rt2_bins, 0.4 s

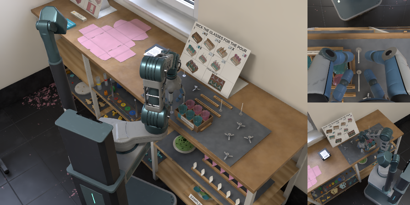R 402 -96 112, 0 0 -100, 92 38 0, 39, tips 0 -28 158, 31 0 158, 0 30 158, -31 0 158. Base. Camera -783 -666 1385, 62 35 -70, 46 -89 -4

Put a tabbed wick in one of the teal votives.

0 128 128 110 128 128 128 222 128 131 128 123 128 127 128 124 127 133 128 127 128 128 128
